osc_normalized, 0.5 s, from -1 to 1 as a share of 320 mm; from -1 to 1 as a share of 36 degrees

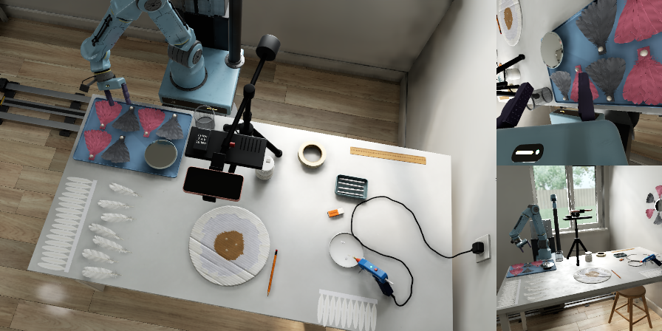R 370 -202 170, 62 34 -70, -3 -89 -46, 72. Base. Camera 1146 403 1617, -40 -4 -92, -18 98 4

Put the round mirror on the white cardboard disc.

[0.125, 0.191, -0.199, 0.535, 0.318, 0.002, -1.00, 0.000, 0.000, 0.000]
